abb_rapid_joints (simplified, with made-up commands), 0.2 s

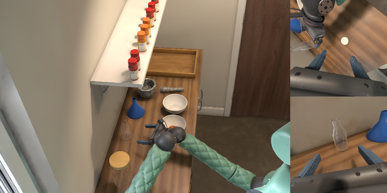R joints 21 -2 -25 97 -164 45 -8, 883 110 79, 79 52 -31, 55 -83 0, 110. L joints 45 44 -50 129 -136 98 134, 671 160 161, 43 -6 -90, -84 32 -43, 70. Torso joints 804. Camera -203 731 1511, 63 -38 -68, -57 -82 -7
T_ROB_R: MoveAbsJ [21.1,-1.7,-24.8,96.7,-163.7,44.5,-7.8], v10, fine, tool0;
T_ROB_R: g_MoveTo 110.0;
T_ROB_L: MoveAbsJ [44.8,43.8,-50.4,129.1,-135.8,98.2,133.6], v10, fine, tool0;
T_ROB_L: g_MoveTo 70.0;
Set_torso [803.7];

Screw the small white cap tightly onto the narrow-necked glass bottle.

T_ROB_R: MoveAbsJ [20.9,-2.0,-24.5,96.7,-163.7,44.6,-8.1], v10, fine, tool0;
